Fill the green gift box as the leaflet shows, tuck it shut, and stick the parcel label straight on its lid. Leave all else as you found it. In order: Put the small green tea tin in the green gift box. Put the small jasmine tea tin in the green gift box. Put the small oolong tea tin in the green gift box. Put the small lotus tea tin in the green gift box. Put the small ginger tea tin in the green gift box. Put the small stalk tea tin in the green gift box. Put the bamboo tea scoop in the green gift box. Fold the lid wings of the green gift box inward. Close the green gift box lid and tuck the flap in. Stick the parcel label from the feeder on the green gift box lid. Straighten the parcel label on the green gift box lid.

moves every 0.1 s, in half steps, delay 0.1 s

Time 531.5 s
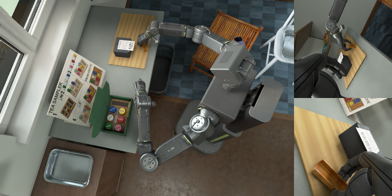C572 R465807455496598519403501474022t513520604i520555605m506555605r492534552l483534547e561766440 L461767355456587522482515403047t513490604i520431605m505431605r491466556l482467550e479750252

Rr500500498l500500498
R504496500
R510488501
R516476502r499501498l500501498
R523462494502498502500
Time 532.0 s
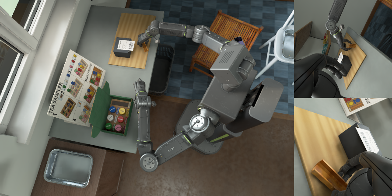C572 R466805455496598519403501474022t513520604i520554605m506555605r492534549l482534545e562766441 L461767355456587522482515403047t513490604i520431605m505431605r491466556l482467550e479750252

R530452485502494502500
R532448459503484506500e536492522
R533446435505474507500m499495499r500501499l500501499e540492520
R533444417509468509500
R536442409509466511500
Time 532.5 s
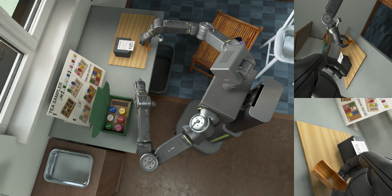C572 R471795448490597521407498464022t513520604i520554605m505555605r491535548l482535543e571764445 L461767355456587522482515403047t513490604i520431605m505431605r491466556l482467550e479749251

R536440407509464511500
R536438407509462511500
R535434411509462511500
R533436417507464509500
R524454442505476507500
